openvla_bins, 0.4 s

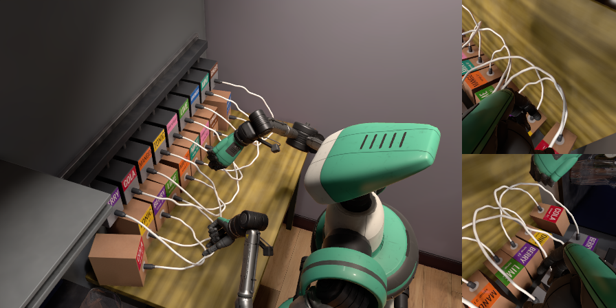R -50 10 1376, -50 4 86, -48 81 -32, 29, tips 15 17 125, 15 77 126, 6 43 74, -10 40 66, -22 39 59. L -70 291 1283, -78 59 19, -10 18 -98, 29, tips 15 -16 124, 15 -77 126, 6 -44 74, -10 -40 66, -22 -39 60. Base. Camera 1264, 0 -73 -68

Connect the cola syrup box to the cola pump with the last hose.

133 127 131 128 129 131 76 128 128 128 128 128 128 128 128 128 128 128 128 128 128 128 130 129 126 132 129 128 77 128 128 128 128 128 128 128 128 128 128 128 128 128 128 128 128 128 128
